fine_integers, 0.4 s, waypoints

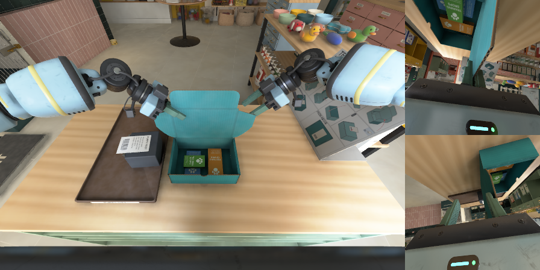R 612 -161 183, -2 68 -73, -100 -2 0, 60. L 566 69 196, 0 -76 -65, 100 -1 1, 3. Base. Head 0 50. Camera 197 0 539, 64 0 -77, 0 -100 0
61170,-16088,18256,-18016,17655,7145,6026,56626,6884,19582,17192,17032,-7795,259,0,0,0,-1,8794

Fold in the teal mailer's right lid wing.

56989,-13604,18245,-17395,17126,7831,6028,56681,6890,19484,17200,17020,-7729,0,11,7,2,17,8785
